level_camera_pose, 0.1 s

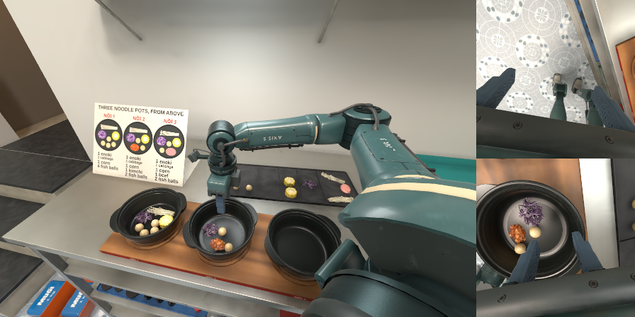R -40 409 371, -2 100 1, 20 0 98, 47. L -499 284 128, 0 100 0, 79 0 62, 110. Base. Head -38 35. Camera 526, 0 57 82, 100 0 0
R490602343498600501520500598047 L375571282500600500579500562110 B500500500 E500500

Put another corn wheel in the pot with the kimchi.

R500602351499600501518500598047
